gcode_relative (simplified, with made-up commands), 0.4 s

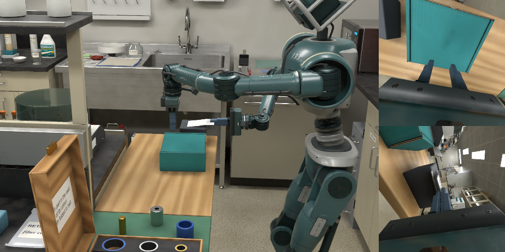R 411 -229 88, 100 0 -3, 3 1 100, 0. L 559 -5 145, -1 0 -100, -3 100 1, 40. Base. Camera 373 1769 760, 7 -94 -33, -100 -7 1

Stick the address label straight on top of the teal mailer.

T1 G91 G1 X-8.7 Y0.1 Z40.3 A0.0 B0.0 C0.0 S0.1
